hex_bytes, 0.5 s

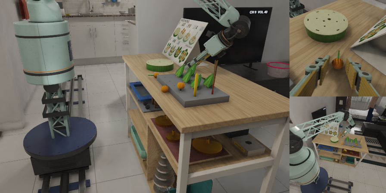R 271 345 1242, -55 70 47, 65 -1 76, 46. Camera 1119, 0 40 92, 100 0 0

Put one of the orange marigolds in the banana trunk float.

8028008107FB80C800E33
